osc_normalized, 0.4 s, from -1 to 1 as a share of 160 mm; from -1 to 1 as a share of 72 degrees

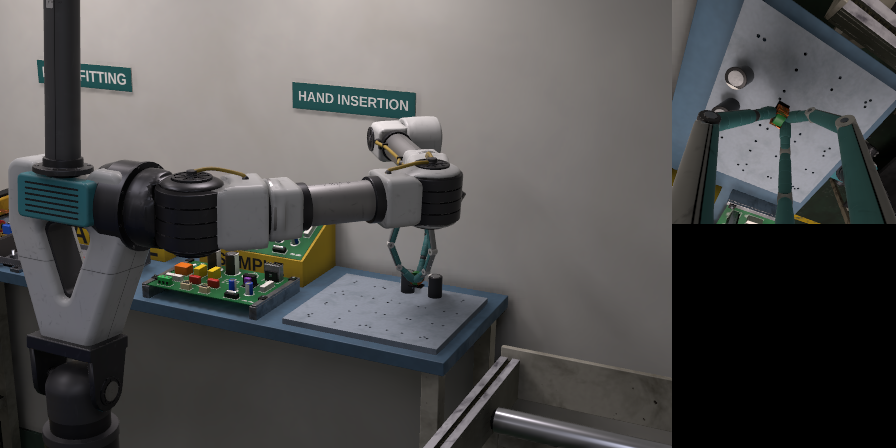R 673 -308 879, 0 1 -100, -100 1 0, 7, tips 0 -17 198, 4 5 197, -4 4 197. Base. Camera -1133 -1052 1604, 85 43 -30, 46 -89 0

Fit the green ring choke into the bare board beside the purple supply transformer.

[-0.152, 0.634, 0.075, 0.000, 0.000, 0.000, 0.71, 0.000, 0.009, -0.001, 0.019, -0.010, 0.011, -0.014, -0.013, 0.000, 0.000, 0.000, 0.000]
